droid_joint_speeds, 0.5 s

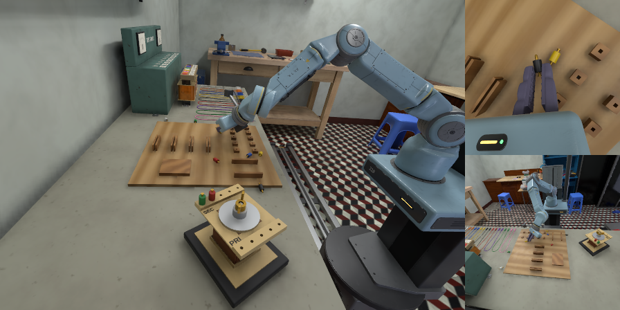R joints 26 58 40 83 95 -60 121, 761 -131 44, 54 -49 -69, -66 -75 1, 10. Torso joints 442. Base. Camera 810 618 377, -11 -85 -51, -99 7 9

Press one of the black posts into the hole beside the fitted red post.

[-0.18, -0.24, -0.19, 0.50, -1.25, -0.45, 0.50, 1.00, -0.001, 0.000, 0.000, 0.000]
